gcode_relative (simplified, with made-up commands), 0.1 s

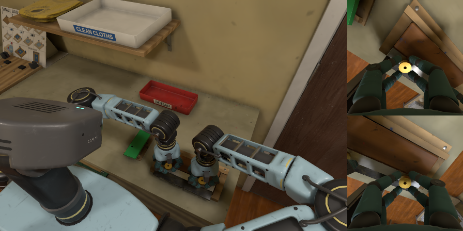R 335 -182 863, 0 1 -100, 39 -92 0, 13, tips 18 -15 131, 19 15 131, -19 15 131, -19 -14 131. L 341 -52 863, 0 0 -100, 59 -80 0, 13, tips 19 15 131, 19 -15 131, -19 -14 131, -19 15 131. Base. Camera -8 -245 1538, 63 29 -72, 40 -91 -2

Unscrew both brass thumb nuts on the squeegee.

T1 G91 G1 X-0.4 Y-0.2 Z-0.4 A-0.2 B-0.1 C-12.7 S13.4
T2 G91 G1 X0.3 Y0.1 Z0.4 A0.1 B0.1 C-12.7 S13.8
